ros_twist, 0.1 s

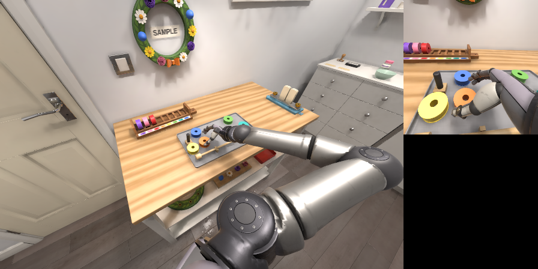R 368 -414 49, 52 45 -72, 65 -76 0, 67, tips 13 -1 105, 20 79 105, 5 79 105, -8 34 55. Base. Head -50 45. Camera 101 -65 517, 45 -54 -71, -77 -64 0

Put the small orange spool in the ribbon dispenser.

twist: {linear: {x: 0.000, y: 0.001, z: -0.076}, angular: {x: 0.00, y: 0.00, z: 0.00}}
gripper: {position: 0.067}
thumb: {thumb_x: 0.000, thumb_y: 0.000, thumb_z: 0.000}
index: {index_x: 0.000, index_y: 0.000, index_z: 0.000}
middle: {middle_x: 0.000, middle_y: 0.000, middle_z: 0.000}
ring: {ring_x: 0.000, ring_y: 0.000, ring_z: 0.000}
cmd_vel: {linear: {x: 0.000, y: 0.000}, angular: {z: 0.00}}
head: {pan: 0.00, tilt: 0.00}
